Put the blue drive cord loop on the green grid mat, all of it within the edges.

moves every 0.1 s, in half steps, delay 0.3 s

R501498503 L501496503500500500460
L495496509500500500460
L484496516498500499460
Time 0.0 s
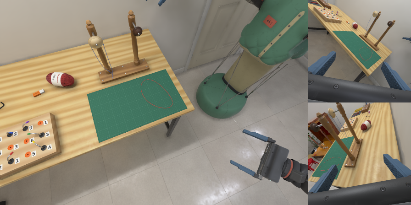C564 R497629476438542434434517573110e576530423 L577634271418526551546476585110e731674274

L465496533495500497460
L443494550493498496460
L428496565492498493475
L419494573492498493500
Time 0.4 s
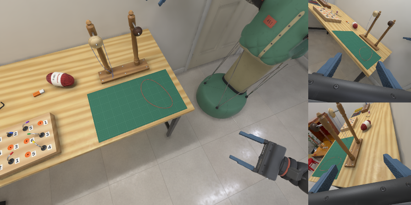C564 R497628476438542434434517573110e576530423 L574634273418527551546476586073e730674274

L416494574492498493500
L415494576492496493500
L418492575490496494500
L418492575490498494500
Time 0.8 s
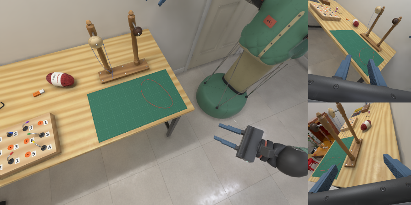C564 R497629476438542434434517573110e576530423 L558633287419533549544479587040e716672273

L415494576491498492500
L415496576492498493500
L415494576492498493500
L416494574492496493500
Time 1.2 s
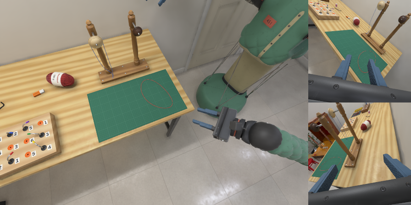C564 R497629476438542434434517573110e576530423 L542633300420539545542482589040e698669274

L415492576490496494500
L419494573490498494500
L418494575491498492500e396482544
L416496574492496493500
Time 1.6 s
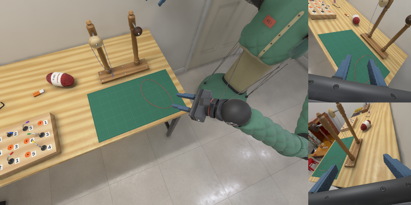C564 R497629476438542434434517573110e576530423 L521633317422547541539485591040e677664278

L416496574492496493500
L419494573492498493500
L420492571491498495500
L418494570490498494500
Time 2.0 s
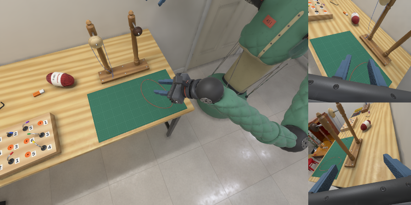C564 R497629476438542434434517573110e576530423 L502632333424553537537489592040e657659286

L417494572491498492500
L420494571492496493500
L420494571491496495500
L417492572491498495500
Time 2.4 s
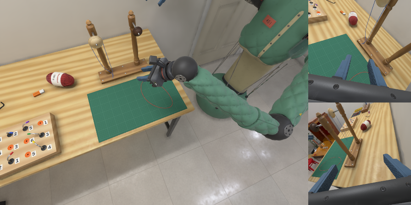C564 R497629476438542434434517573110e576530423 L484632349427560532536493593040e637651297

L422492568491498495500
L430494561491496495500
L445494547493498496500
L463494532497498498500
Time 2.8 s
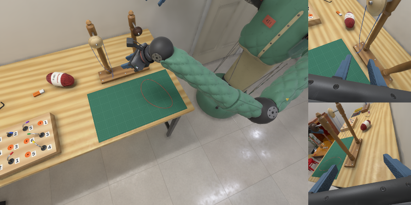C564 R497629476438542434434517573110e576530423 L465631364429565528534497594040e619641312

L483496513
L498496503500500500500
hold
hold
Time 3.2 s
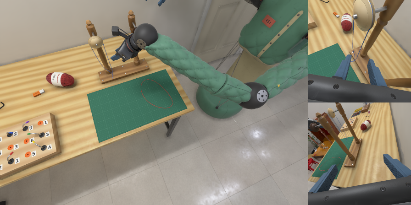C564 R497629476438542434434517573110e577530423 L454631373431568524533500595040e608633325

hold
hold
L503494499
L505492499
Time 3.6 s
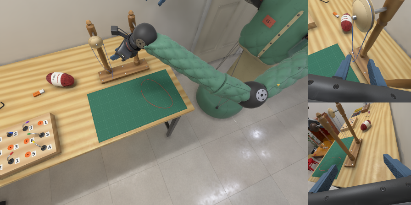C564 R497629476438542434434517573110e577530423 L454631374431568524533500594040e607633326

L508492498
hold
hold
L503496499
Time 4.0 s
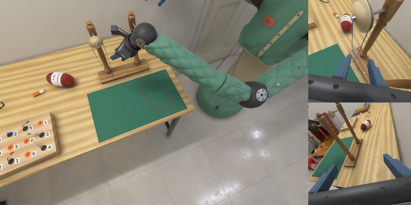C564 R497629476438542434434517573110e577530423 L454631374431568524533500594040e607633326

hold
L499496502
L491498504
L479500509
L467500513
L459502515
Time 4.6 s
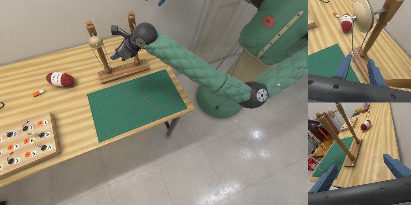C564 R497629476438542434434517573110e577530423 L454630373431568524533500594040e607632326

L458504517
L464502514
L477498508
L489496503
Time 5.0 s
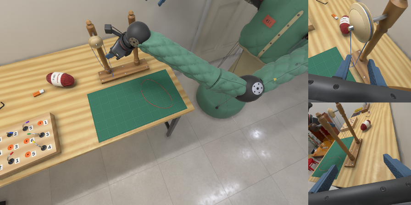C564 R497629476438542434434517573110e577530423 L447631376431568524533500594040e603630333

hold
hold
hold
hold
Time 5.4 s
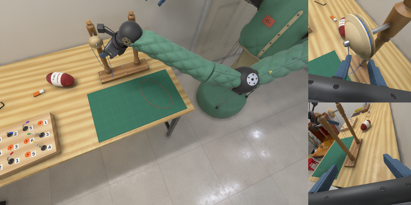C564 R497629476438542434434517573110e577530422 L440632378431568524533500594040e599627340

hold
L503496502
hold
hold
L504494500500498500460
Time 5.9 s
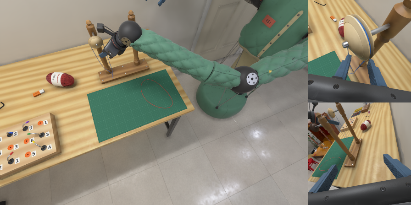C564 R497629476438542434434517573110e577530423 L440632378431568524533500594040e599627341

hold
L504496500
hold
hold
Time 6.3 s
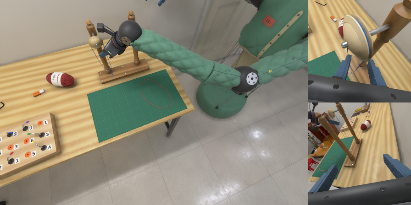C564 R497629476438542434434517573110e577530422 L440632379431568523532500595030e599627341

hold
hold
hold
L510490494
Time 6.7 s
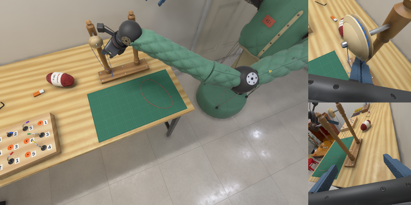C564 R497629476438542434434517573110e577530422 L440633379431568523532500595001e599627341

L520484489
L534474481501502503500
L543460474e516512472
L534438473503500506500
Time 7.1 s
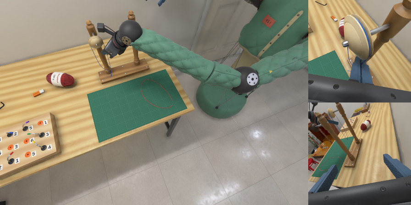C564 R497629476438542434434518573110e577530422 L441632378431568523532500595001e599627340

L519420483504500509500
L506408490505502512500
L493402489505502515500
L470414480506500517500
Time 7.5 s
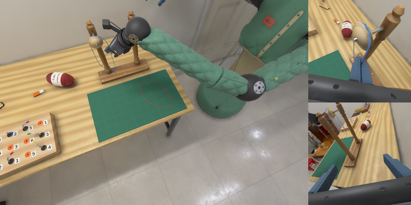C564 R497629476438542434434517573110e577530423 L448622373429566524532500595001e603628332

L448430470504498516500
L436456459505500515500
L432476449504500514500
L444506445503498511500
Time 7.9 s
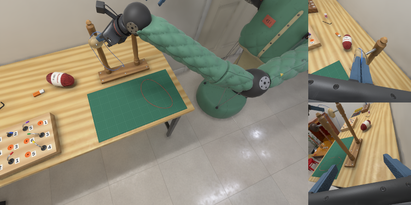C564 R497629476438542434434517573110e577530423 L443604370422557527533500594001e602620332

L464522447502496508500
L484540444501494503500
L499548446500492500500
L506548450498492499500
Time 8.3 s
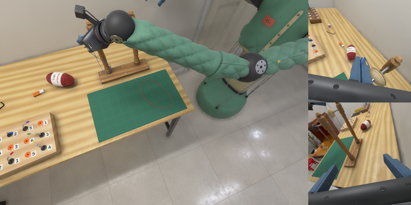C564 R497629476438542434434518573110e577530422 L429602359418550529533500594001e597611344

L509546457498492499500
L509532468
L507518481500496500500
L507504492
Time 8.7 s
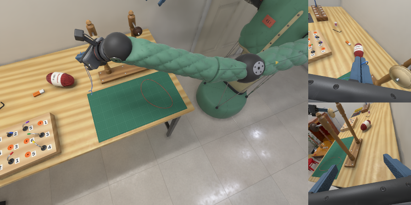C564 R497629476438542434434517573110e577530422 L427612348417550525528500596001e596613345

hold
hold
hold
hold
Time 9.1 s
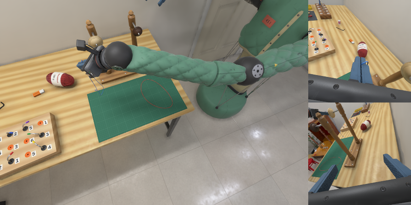C564 R497629476438542434434517573110e577530423 L427617344416550523526500597001e597615344

L509506501
L509518501499498497500
L509540501499498495500
L510558503499498495500
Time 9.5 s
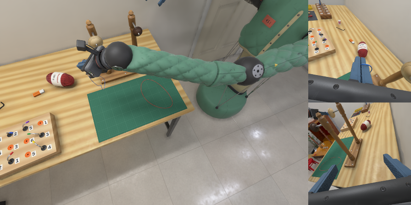C564 R497629476438542434434517573110e577530423 L427617344416550522526500597001e597615344

L514574499500496493500
L522576494500496493500
L540576486498496492500e515562481
L559570481498496492500
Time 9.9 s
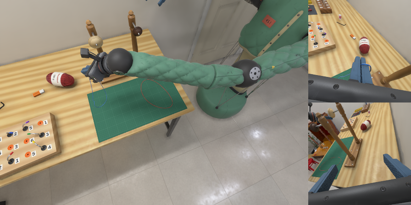C564 R497629476438542434434517573110e577530423 L427628345418554521524500597001e597619343

L572568479499496490500
L575566478499496490500
L574564480498496492500
L576568479499496490500
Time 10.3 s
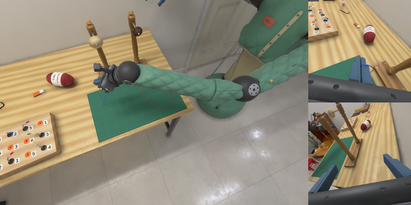C564 R497629476438542434434517573110e577530422 L436645342421559517521500598001e603634334

L572566479501496491500
L572566479499496490500
L572566479499496490500
L575566478499496490500
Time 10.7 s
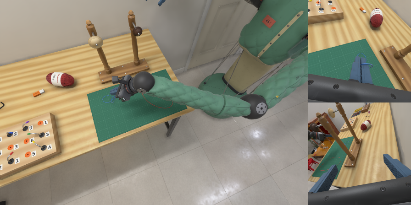C564 R497629476438542434434517573110e577530423 L451660337425564513517500598001e615647319

L575568478499498490500
L569566480499498490500
L558558483500496493500e535542488
L544544488499498495500
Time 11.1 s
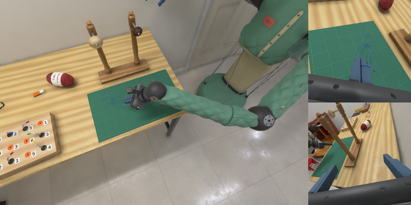C564 R497629476438542434434517573110e577530423 L466675333429569510514500599001e627657308

L526534494
L512522495
L504510500501500498500
L503500502
